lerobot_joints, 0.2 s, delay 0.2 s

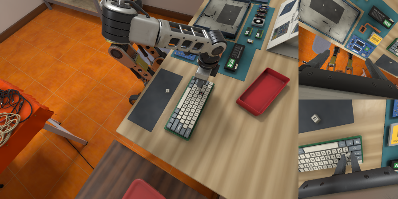R joints -51 120 32 95 -72 67 35, 439 -398 877, 0 0 -100, 24 97 0, 16. L joints 118 10 -90 83 -63 98 -105, 403 -14 1090, 0 0 -100, 0 -100 0, 110. Torso joints 353. Base. Camera 363 -791 1424, -20 43 -88, 97 23 -11
{"right_j1.pos": -50.7, "right_j2.pos": 119.7, "right_j3.pos": 31.8, "right_j4.pos": 94.6, "right_j5.pos": -72.2, "right_j6.pos": 66.9, "right_j7.pos": 34.8, "right_grip.pos": 15, "left_j1.pos": 118.3, "left_j2.pos": 10.1, "left_j3.pos": -89.8, "left_j4.pos": 82.7, "left_j5.pos": -62.9, "left_j6.pos": 98.4, "left_j7.pos": -105.3, "left_grip.pos": 100, "t1.pos": 353.4, "forward.pos": 0.0, "left.pos": 0.0, "turn_left.pos": 0.0}

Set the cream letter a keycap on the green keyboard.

{"right_j1.pos": -52.0, "right_j2.pos": 121.1, "right_j3.pos": 31.9, "right_j4.pos": 93.2, "right_j5.pos": -71.1, "right_j6.pos": 66.0, "right_j7.pos": 37.2, "right_grip.pos": 7, "left_j1.pos": 118.3, "left_j2.pos": 10.1, "left_j3.pos": -89.7, "left_j4.pos": 82.7, "left_j5.pos": -62.8, "left_j6.pos": 98.4, "left_j7.pos": -105.4, "left_grip.pos": 100, "t1.pos": 353.5, "forward.pos": -0.1, "left.pos": 0.0, "turn_left.pos": 0.0}
